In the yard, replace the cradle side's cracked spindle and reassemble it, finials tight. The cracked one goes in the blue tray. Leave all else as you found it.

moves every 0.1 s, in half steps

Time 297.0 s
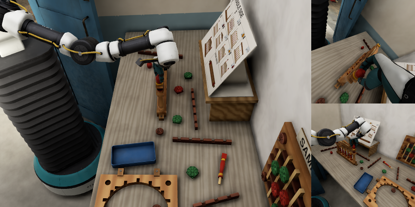C547 R494696472500600501477500597021t513528624i524566625m508564625r490543555l478542551e425649464

hold
hold
R496496501500500500500
hold
hold
hold
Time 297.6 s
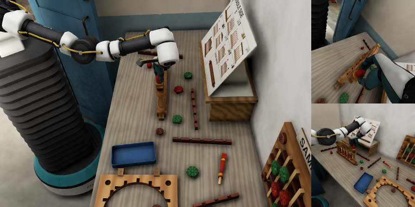C547 R494696473500600501477499597021t513528624i524566625m508563625r490543555l478542551e426649464

R493496498497504500500t505526491i498485495m498487495
R491498495498508501500t501506499i500496499m499497499
R492498493498518501500t500499500i500502500m500501500
R492498493498530501500t500497500i499504500m501504500
R492498493499550498500t501495500i499505500m501505500r500500501l500500501
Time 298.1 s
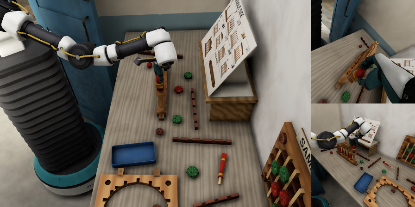C547 R494696472500600500488500599026t513526624i525569626m508566625r490543555l478542551e422653459

R492498496500568500500t502495500i499504500m500504500r500499503l500498504
R492496499500576500500t502498501m499503500r500497505l500499503
R494496502500580500500m498501500r500498506l501498505
R495496504502582499500l501499502
R497496505502580499500t500501500i500499500m499499500r500500503l500500502
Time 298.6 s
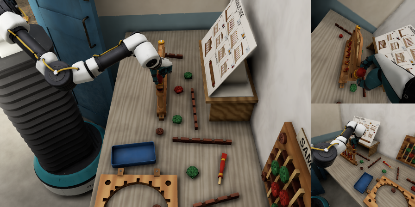C547 R493696471500600499551501586035t515523625i524573626m506572626r490540562l478540556e405655434

R497496505502578499500i500497500r500500502l500500502
R498496504502574499500m500499500r500500502
R498496504502574499500m500499500r500500502
R500498503502576499500r500500502l500500502
R500498503500580500500
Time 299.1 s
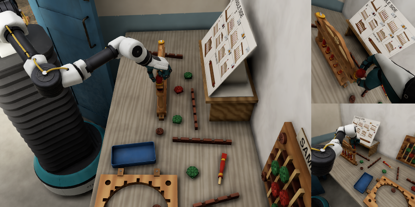C547 R493696472500600500594500535032t515523625i524570626m506570625r490540565l478540558e398653427

R498498501500590500500
R498498501500600500500l501499501
R498498504500602500500
R498498504498604501500
R498498504498604501500
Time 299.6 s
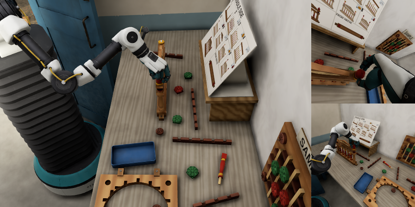C547 R493696471501600501588500452032t514523625i524570626m506570625r490540566l479539560e402678453

R497500505498604501500t501501500
R497500505498604501500
R498498504498588504500
R497496502500550503500t501502500
Rt501503499
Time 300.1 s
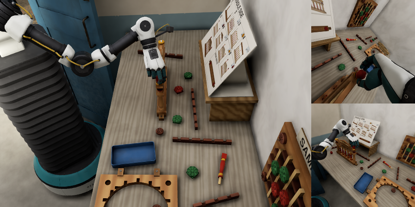C547 R494696472500600501530500404032t515523625i524570626m506570625r490540566l479539560e412677480

R494496499498502501500t501502499
hold
hold
hold
Rt499503500
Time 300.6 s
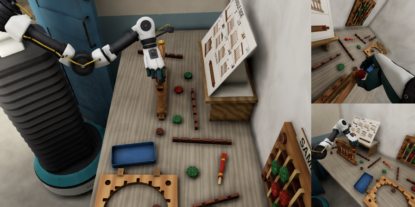C547 R493696472500600500529500404032t516523624i524570626m506570625r490540566l479539560e412677481

R498496501500498500500t499500500i500494500m500495500
R497496500500496500500t499499500
R497496500500490500500i500494500m500495500
R496498501500476500500i500494500m500495500
R496498501502454499500i500499500m500495500
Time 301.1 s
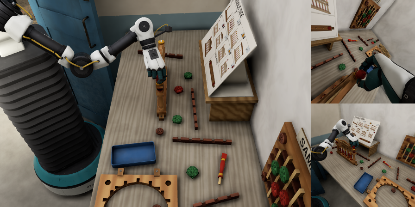C547 R493696472500600500540500409027t515522624i524564626m506564626r490540566l479539560e411678478

R497496500502422499500t500502500i500498499m500499499
R497496500500396500500t501507499i499496498m500498498r500500499l500501499
R497496500500386500500t501512498i499494498m500497498r500500497l501500497
R497496502500382500500i499493498m500496498
R495494504502382499500m500497499r500500497l501500497
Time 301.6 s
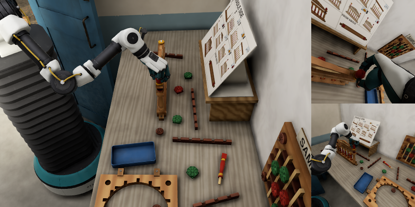C547 R494696471500600499598500479025t516524624i524565626m506563624r490540563l479539557e400675448

R495494504503388500500t499510498r500500497l501500497
R495494504503404500500i499491498
R495496504503418500500t498508498m500495498r500500497l500500498
R497496502501424502500t499507498i498490497r500500497l500500498
R496496501501426502500
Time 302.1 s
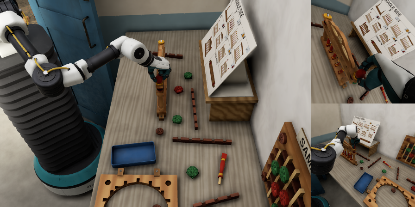C547 R494696472500600499583501556024t514525624i524565626m506564625r490539559l479539554e399652426

R496496498501426502500r500501498l500501498
R495496497501428502500
R495496497500422500500
R495496497500416500500t501508499r499501499l500501499
R495496497501418502500
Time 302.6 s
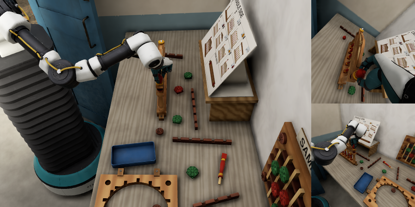C547 R494696472501600500529500596024t515526624i524566626m506564625r490541557l479541552e409657439

R495496497500428503500
R493496495498436501500t500507498r500501499l500501499
R493496495498440501500
R492496496498452501500
R490496497497474502500i499490498r500502499
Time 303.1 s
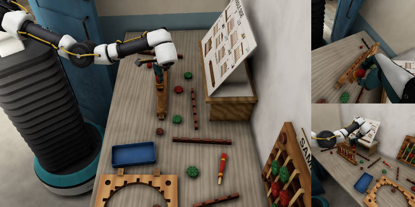C547 R494696472501600501481499598024t516526624i524567626m506564625r490542556l478542551e424651461

Ri498489497
hold
R492496496498500501500
hold
hold
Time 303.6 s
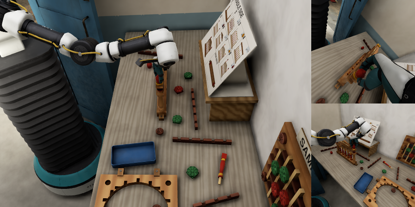C547 R494696472500600501477499597024t515526624i524566626m506564625r490543555l478542551e425650463

hold
R494496502500500500500
hold
R494496499
Rt499508498m500496499
R494496502500500500500
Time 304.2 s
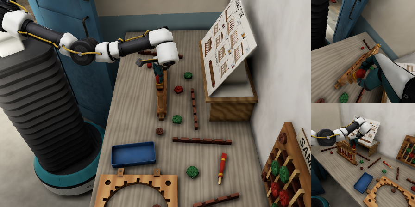C547 R494696473501600501477499597024t515525624i524565626m506563625r490543555l478542551e425650464

hold
hold
hold
R493496498498504501500t499507499i499493499m500498500
R492496493497508502500t500502500i500498500m500499500
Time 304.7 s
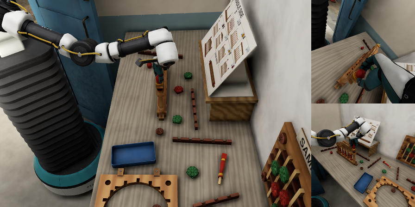C547 R494696473501600501477499597025t515524624i524565626m506563625r490543555l478542551e425650463

R492496493497518502500t500499500i500501500m500501500
R492498496498532501500t501497500i500502499m500502499
R492498496499552498500m500501499
R492496496499568498500t500499500
R493496498500578500500t500502500
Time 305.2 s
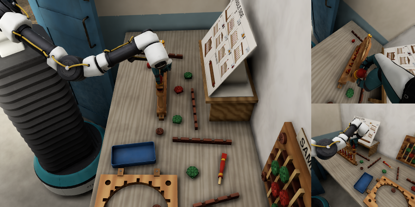C547 R493696472500600499519501598031t515522624i524569625m506568625r490543555l478542551e414657447

R496496501503582500500i499498500
R497496502503584500500m500496499
R498496501502580499500m500495499
R498496501500576500500i500498500m500495499
R498496501500576500500i500498500m500495499
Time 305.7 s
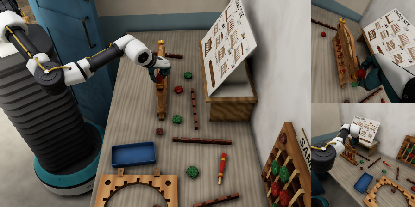C547 R493696472499600499578501563028t516524624i524568626m506567625r490543555l478542551e401652428

R498496501502576499500m500495499
R497498500502576499500i499498500
R497498500500582500500
R497498500499592498500i500498499m500495498
R497498500499602498500i500498499
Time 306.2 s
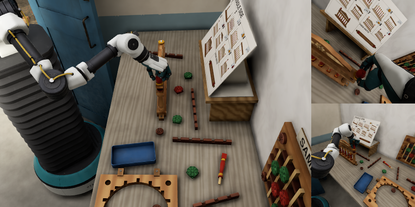C547 R493696472500600500600500495027t515524624i523567626m506565625r490543555l478542551e398663433

R497496500500606500500
R497496502498606501500t500501500
R498498504498604501500
R498498504498604501500m499499500
R497498502498606501500m499499500
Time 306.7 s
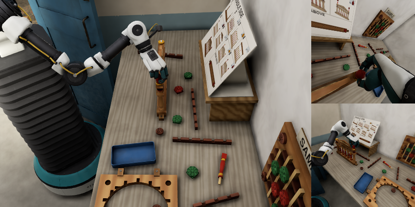C547 R493696471500600501556501417027t514523624i523566625m506563624r490543555l478542551e406680468

R498496504497588500500t501503499i500501500m499500500
R498496504497548500500
Rt502504499
Rm501499499
hold
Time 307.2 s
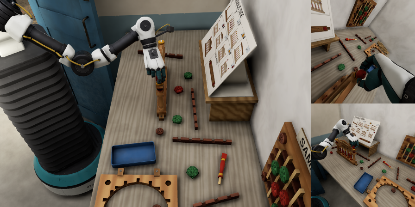C547 R493696472500600500529500404027t515524624i523567625m506565624r490543555l478542551e412677480

Rt500500501i500496500m501501500r500497510l501497508
R498496501500498500500t500499501r500497511l501497509
R497496500500494500500i500496500m500502501
R496496501500482500500t500503500i500500499m500500501r500500503
R496496501500466500500t500508499i500498499m500498500r500500499l500501499
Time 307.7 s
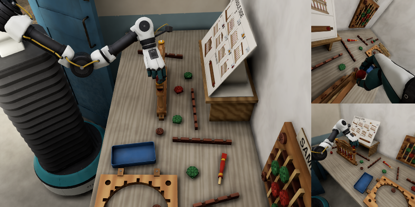C547 R493696472500600500538500407028t516523625i524566625m506567625r490540566l479539559e411678479

R496498501500434500500t500507499r500500497l501500497
R496496498500404500500t499505499
R498496497500386500500t499505499m500498499r500500497l501500497
R497496500500384500500t499507498i499496499m500498499r500500497
R496496501500382500500t499508498m500498499l500500498
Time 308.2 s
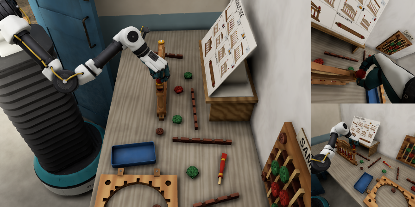C547 R493696472500600499595500470025t517525624i524566625m506565625r490540562l479539555e401677451

R495496504502384499500t499509498i499495499m500497499r500500497l500500498
R495494504503396500500t498510498l500500498
R495494504503412500500t498509498i499493498r500501497l500501498
R497496502503422500500m500495498l500501498
R496496501501426502500t499507498r500501498
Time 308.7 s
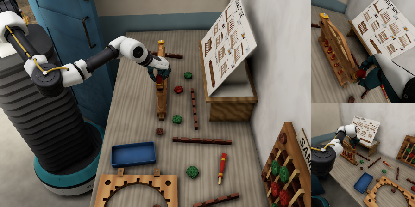C547 R493696472500600500586500551025t515527624i524567625m506566625r490541558l479540552e399652426

R497496500500426500500
R497496500500426500500t500507498r499501498l500501499
R496496498500424500500
R496496498501418502500
R494496499501416502500r500502499l500501500
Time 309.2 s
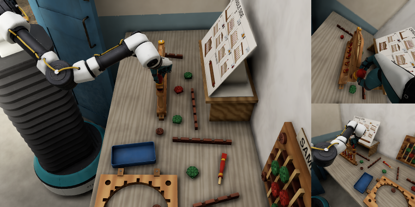C547 R493696472500600500534500594025t515526624i524567625m506566625r490542556l478541551e407656437

R494496499500422500500
R494496499500430500500
R494496499498436501500t500506499
R493496501498446501500t500507499
R493496501498468501500t500506499
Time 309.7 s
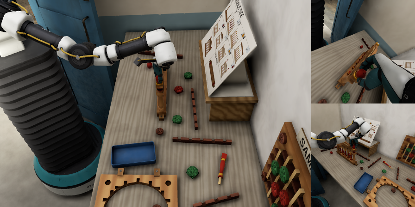C547 R493696472500600501479499598025t515526624i524566625m506565625r490543556l478542551e423652460

Rt500504499i499495499m500497499
Rt501505499m500497499
Rt501506499i499494499m500496499
R493496501500500500500t501507499
Ri500493498m500495498
hold
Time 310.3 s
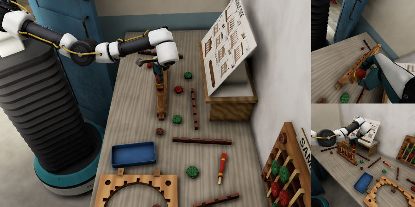C547 R493696472500600501476499597025t515526624i523566625m506565625r490543556l478542551e425650463

Rt501508498
Rm500496499
R494496499499514498500t500504499i499497499m500498499
R493496498499532498500t500499500i500501500m500501500
R495496497499554498500t500498500i500502500m500502500
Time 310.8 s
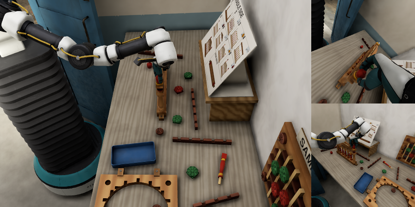C547 R493696472500600500486500599026t514525624i524566625m506567625r490543556l478542551e422654458

R495496497500572500500t501498500
R496496498502582499500
R498496501502582499500
R498496504502580499500m500497499
R498496504502578499500
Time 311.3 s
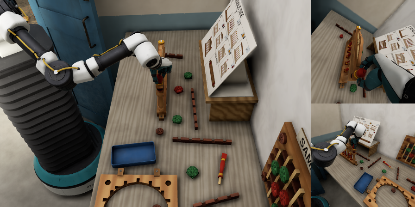C547 R493696471500600499550501586031t515524624i525570625m506569625r490543556l478542551e406655434

R495496504502578499500i499497499m500497499
R495496507502576499500m500497499
R495494507503576498500i499496499
R495496507503582498500
R497496505502590499500i499496500
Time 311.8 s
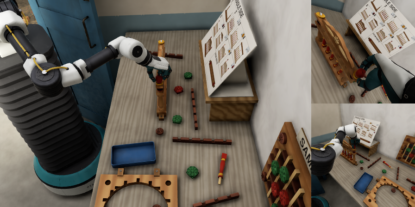C547 R493696471500600500594500534030t515524624i524569625m506567624r490543556l478542551e398653426

R498498504500598500500
R500496503499606498500
R498498504499614498500m500501500
R497498505498616501500
R498498507500616503500t500501500i500500499
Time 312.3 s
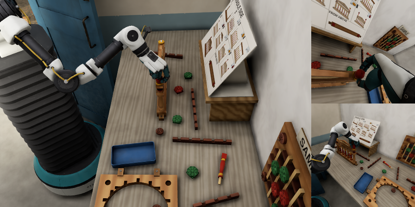C547 R493696471500600501582500443029t515522624i523566625m506567624r490543556l478542551e403679457

R498498507498616501500t500502500i500501500
R498496507497598500500i501502500
R498496504497556500500t501503500
R497496500498518501500
hold
